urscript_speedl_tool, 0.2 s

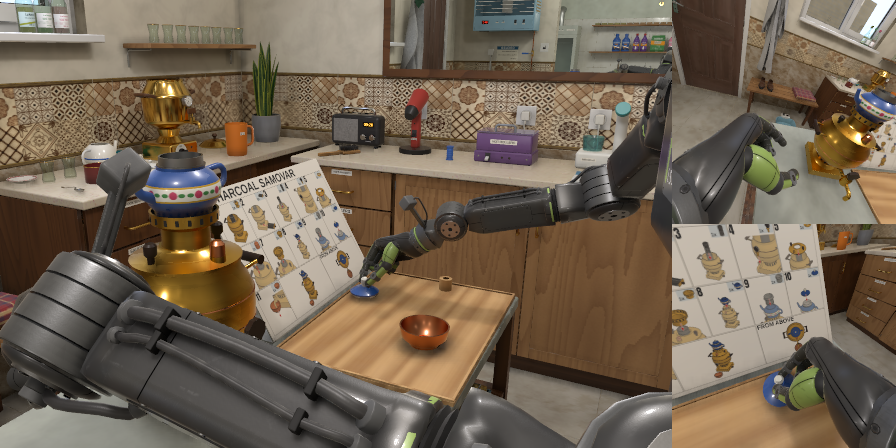R 67 473 1186, -58 77 -27, -43 0 90, 3, tips 15 33 124, 16 58 126, 6 44 68, -10 40 59, -21 40 54. L -200 245 482, 19 58 79, 97 0 -23, 24, tips 15 -20 124, 15 -74 125, 7 -44 74, -10 -40 66, -22 -39 59. Base. Camera 1279, 0 28 96, 100 0 0

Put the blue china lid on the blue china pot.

speedl(in_tool([0.115, -0.002, -0.111, 0.00, 0.00, 0.00]), a=5) # right
rq_move(255) # right
set_thumb([0.000, 0.000, 0.000]) # right
set_index([0.000, 0.000, 0.000]) # right
set_middle([0.000, 0.000, -0.009]) # right
set_ring([0.000, 0.005, -0.004]) # right
set_little([-0.002, 0.008, -0.006]) # right
speedl(in_tool([0.000, 0.000, 0.000, 0.00, 0.00, 0.00]), a=5) # left
rq_move(190) # left
set_thumb([0.000, 0.000, 0.000]) # left
set_index([0.000, 0.000, 0.000]) # left
set_middle([0.000, 0.000, 0.000]) # left
set_ring([0.000, 0.000, 0.000]) # left
set_little([0.000, 0.000, 0.000]) # left
set_base([0.000, 0.000, 0.00])
